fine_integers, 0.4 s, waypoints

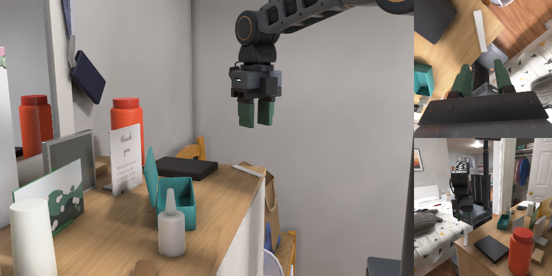R 409 411 121, 0 1 -100, 76 -64 -1, 40. Camera -462 268 269, 94 27 -21, 28 -96 -1
40865,41117,12086,-28436,-13215,-8,4003

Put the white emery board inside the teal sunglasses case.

42550,43115,2757,-28533,-13020,4,4003
